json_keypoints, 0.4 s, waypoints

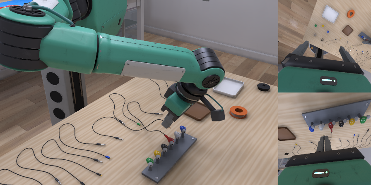R 465 -400 68, -38 14 -91, -34 -94 0, 4. L 501 -11 337, 0 0 -100, 0 -100 0, 110. Camera 572 -993 525, -26 81 -52, 95 31 0
{"right": {"points": [511.2, -417.3, 177.3, 469.4, -389.1, 67.8, 461.2, -411.7, 67.7]}, "left": {"points": [501.3, -11.6, 456.5, 501.1, -76.4, 336.4, 501.1, 53.6, 336.6]}}

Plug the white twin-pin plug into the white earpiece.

{"right": {"points": [517.7, -416.4, 168.6, 475.8, -389.9, 58.9, 469.0, -408.7, 58.8]}, "left": {"points": [501.4, -11.5, 456.4, 501.3, -76.4, 336.4, 501.2, 53.6, 336.5]}}
